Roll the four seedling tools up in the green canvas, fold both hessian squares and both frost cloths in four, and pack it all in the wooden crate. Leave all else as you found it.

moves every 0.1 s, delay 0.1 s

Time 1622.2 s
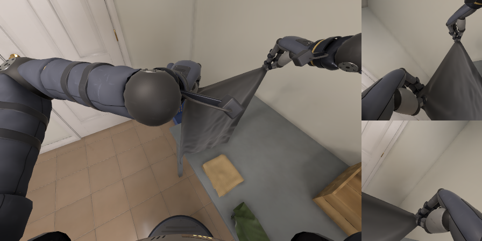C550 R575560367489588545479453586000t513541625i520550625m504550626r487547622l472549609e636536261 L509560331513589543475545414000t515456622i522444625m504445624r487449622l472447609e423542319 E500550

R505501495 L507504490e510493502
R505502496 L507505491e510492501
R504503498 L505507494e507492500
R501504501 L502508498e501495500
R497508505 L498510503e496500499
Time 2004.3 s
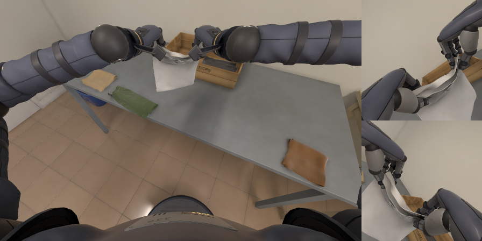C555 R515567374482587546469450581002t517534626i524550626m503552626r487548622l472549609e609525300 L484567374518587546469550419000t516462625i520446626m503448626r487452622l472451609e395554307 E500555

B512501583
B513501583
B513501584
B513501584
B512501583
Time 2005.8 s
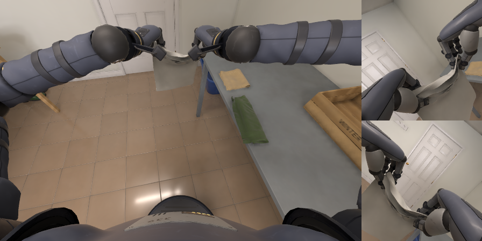C555 R514567374482587546469450581002t517534626i524550626m503552626r487548621l472549609e609525301 L484567374518587547470550419000t516462625i520446626m503448626r487452622l472451609e395554307 E500555

B508501556
L501499499 B508501552
B507501548
B506501543
B506501538
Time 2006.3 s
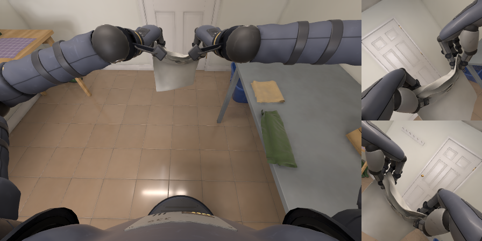C555 R515567374482587546469450581002t517534626i524550626m503552626r487548621l472549609e608525302 L484567374518587547470550419000t516462625i520446626m503448626r487452622l472451609e394554306 E500555

R501500499 B505501533
L501500500 B504501528
B503501523
R501499499 B502501518
R502499499 L501500499 B502501512
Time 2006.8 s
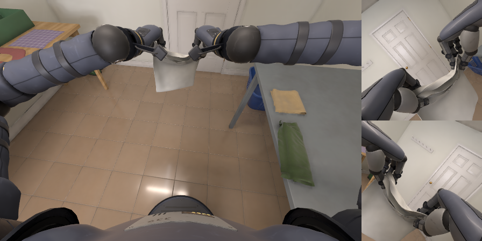C555 R515567374482587546469450581002t517534626i524550626m503552626r487548621l472549609e607525304 L484567374518587547470550419000t516462625i520446626m503448626r487452622l472451609e393554304 E500555

L501500499500501501500 B501501507
L501500500 B501501501
R501500500 B502501495
B504501488
B507501480
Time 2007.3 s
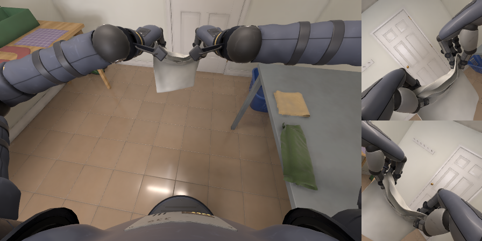C555 R515567374482587546469450581002t517534626i524550626m503552626r487548621l472549609e607525304 L484567374518587546468550419000t516462625i520446626m503448626r487452622l472451609e393554304 E500555

B509500473
L502500501 B511500466
R502500500 B514500461
B517500456
B518500448
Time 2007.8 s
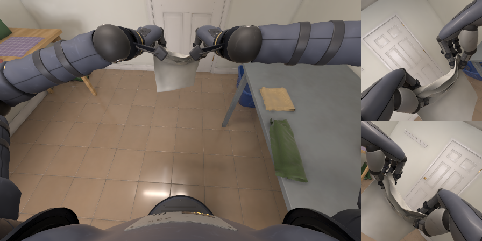C555 R515567374482587546469450581002t517534626i524550626m503552626r487548621l472549609e606526304 L485567374518587546468550419000t516462625i520446626m503448626r487452622l472451609e392554303 E500555

R501500501 B520499441
B522499436
L502500500 B524499432
B526498427
B527498422
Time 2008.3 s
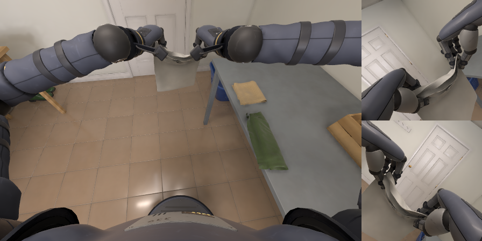C555 R516567374482587546469450581002t517534626i524550626m503552626r487548621l472549609e608526303 L485567374518587546469550419000t516462625i520446626m503448626r487452622l472451609e394554305 E500555

L501500500 B528498419
R502500499 B529497417
R502500499501501500500 B531497414
B531497414
R500500500500500500500 B532497413
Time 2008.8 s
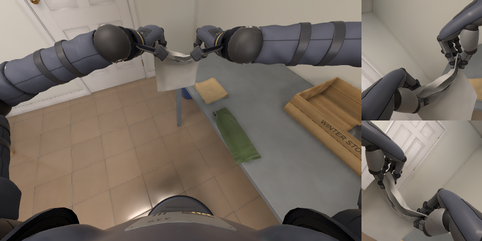C555 R516567374482586547470450581002t516534626i524550626m503552626r487548621l472549609e605526305 L485567374518587546468550419000t516462625i520446626m503448626r487452622l472451609e391554300 E500555

B532496413
B532496413
B532496416
B532496418
B531497419
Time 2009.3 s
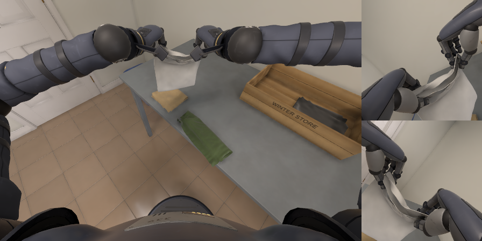C555 R516567374482587547470450581002t515534626i524550626m503552626r487548621l472549609e608526303 L485567374518587546468550419000t516462625i520446627m503448626r487452622l472451609e394554305 E500555

B530497422
B530497424
B529497426
B527497430
B526497435
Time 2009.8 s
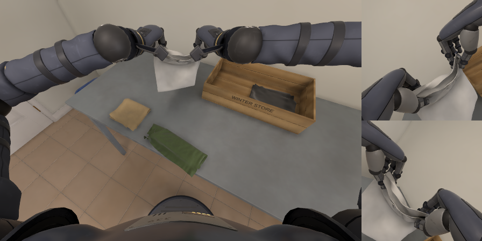C555 R516567374482587547470450581002t514534625i524550625m503553626r487548621l472549609e608526303 L485567374518587546468550419000t516462625i520446627m503448626r487452622l472451609e393554305 E500555

Ri496488495 B524497439
R499499499 L499499499 B523498443
B521498447
Ri496488495 B519498451
B517498456
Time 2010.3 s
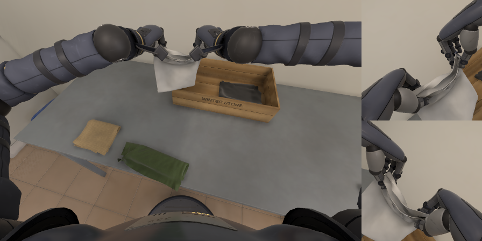C555 R516567374482587547470450581002t514534625i524550625m503553626r487548622l472549609e607526303 L485567374518587546469550419000t517462625i520446627m503448626r487452622l472451609e393554305 E500555

B515498462
L499499499 B512498467
B510498472
R499499499 B508498478
B506498485
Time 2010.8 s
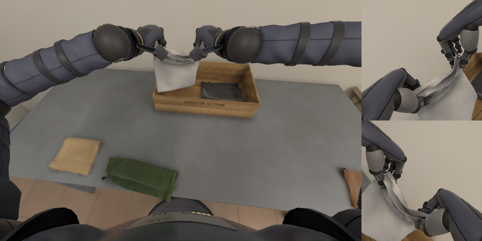C555 R515567374482586547470450581002t513534625i523550625m503553626r487548622l472549609e607526303 L485567374518587546468550419000t517462625i520446627m503448626r487452622l472451609e393554305 E500555

R498500500 L498500499 B503498491
hold
hold
hold
hold
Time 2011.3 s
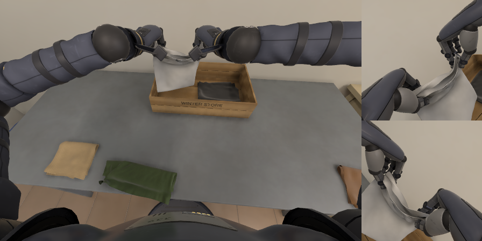C555 R515567374482586547470450581002t513534625i523550625m503553626r487548622l472549609e607526304 L484567374518587546469550419000t517462625i520446627m503448626r487452622l472451609e393554305 E500555

R501500500
hold
hold
hold
B500500500
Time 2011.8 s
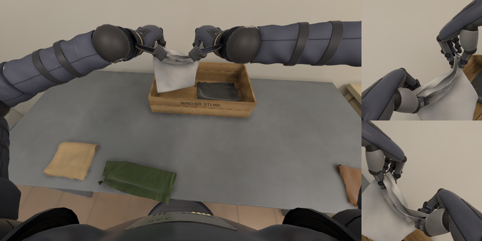C555 R515567374482586547469450581002t513534625i523550625m503553626r487548622l472549609e607526304 L484567374518587546469550419000t517462625i520446627m503448626r487452622l472451609e393554305 E500555

hold
hold
hold
hold
hold
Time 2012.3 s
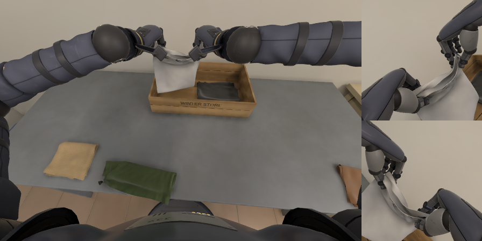C555 R515567374482586547470450581002t513534625i523550625m503553626r487548622l472549609e607526304 L484567374518587546469550419000t517462625i520446627m503448626r487452622l472451609e393554305 E500555

hold
hold
R500502501499502500500 L500502504499502500500
R500505502498504499500 L501504509499504501500
R500507503498505499500 L501507513498505501500
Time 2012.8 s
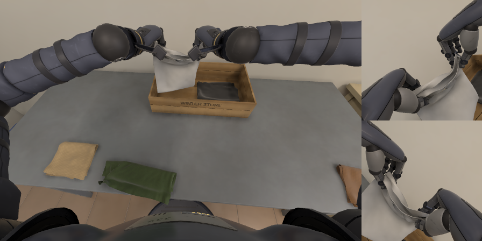C555 R515567374483587546471451582002t513534625i523550625m503553626r487548622l472549609e606526304 L485567375518587545467549419000t517462625i520446627m503448626r487452622l472451609e393554305 E500555

R500509503498506499500 L501509516497507501500
R500509503497507499500 L501509517498507501500
R500508503497506499500 L501507515498506501500
R500506502498505499500 L501505511498505500500
R500504501498504499500 L501503507499503500500
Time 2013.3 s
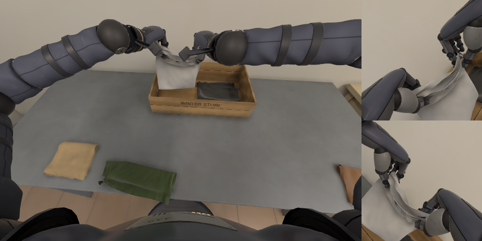C555 R515572376490589544480455587002t513534625i523550625m503553626r487548622l472549609e602526307 L485572383522590539456544422000t517462625i520446627m503448626r488452622l472451609e395554306 E500555

L500501504
L500500501
hold
hold
hold
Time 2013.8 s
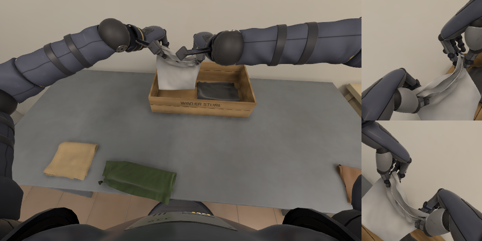C555 R515573376491590543482456588002t513534625i523550625m503553626r487548622l472549609e600526309 L486573385522590538455544422000t517462625i520446627m503448626r488452622l472451609e395554307 E500555

hold
R500501500 L499500500
R501505500e500504499 L499505500e499503500
R501513500e500512499 L500513500e499511500
R500519500e500519500 L500519500e500519500
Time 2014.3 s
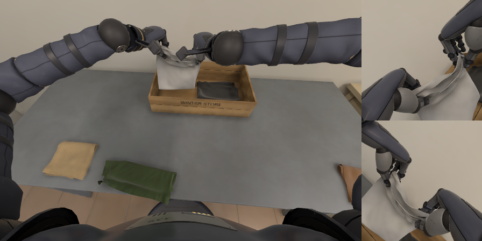C555 R515573376491590543482456588002t513534625i523550625m503553626r487548622l472549609e600526309 L486573385522590538455544422000t517462625i520446627m503448626r488452622l472451609e395553307 E500555

R500521500e500520500 L499520500e500520500
R500517500e501517500 L499517500e500517500
R500508499e500510500 L500508500
Re502502499
hold
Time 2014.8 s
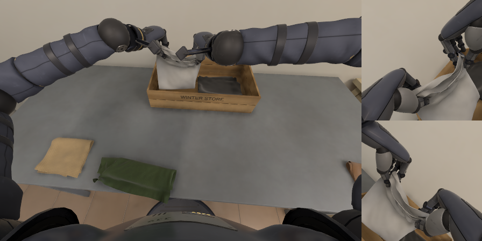C555 R515573376491590543482456588002t513534625i523550625m503553626r487548622l472549609e600526308 L486573385522590538455544422000t517462625i520446627m503448626r488452622l472451609e395553306 E500555

hold
hold
hold
R500507500 L499507500499500501500
R501515500499500500500 L500514500
R501521502498500499500 L500521502498501501500
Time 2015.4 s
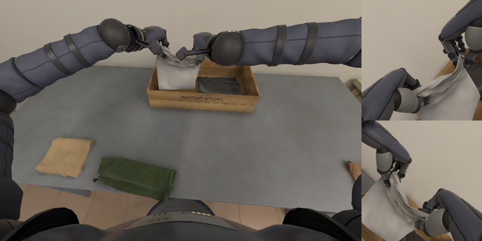C555 R515574376491590543482456588002t513534625i523550625m503553626r487548622l472549609e600527309 L486574385522590537455543422000t517462625i520446627m503448626r488452622l472451609e395554307 E500555

R501525504497500499500e496509505 L500526503498501501500
R500526505497500500500e496509505 L500526504498500501500
R501524505498500500500 L499524504498499502500
R502522506 L500521505
R502521508499499500500 L501520507
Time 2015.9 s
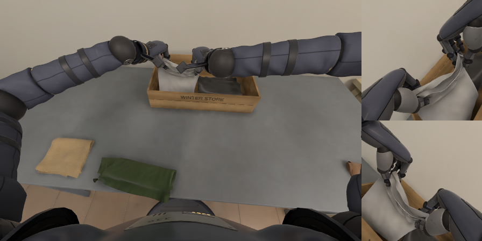C555 R516588379492592539481460590002t513534625i523550625m503553626r487548622l472549609e599534312 L486588386519592534454539420000t517462625i520446627m503448626r488452622l472451609e398560307 E500555

R502519512498498500500 L500519511499499501500
R502518516 L500518513499498501500
R502518518499498499500 L501517515500498500500
R502516518e494506504 L501516516500497500500
R502515518500498500500e494506504 L501516515e511505506
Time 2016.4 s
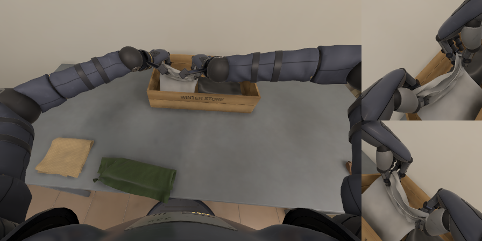C555 R516599386491593536478463590002t513534625i523550625m503553626r487548622l472549609e596540314 L486599393518593533456538419000t517462625i520446627m503448626r488452622l472451609e402565310 E500555

R502515518501498500500e495509504 L501515514500498500500e509503505
R502515516501498500500 L501514513500498500500
R502514515500498500500 L501514512500498500500
R502513515501498500500 L500513512501498499500
R501514515 L500513512
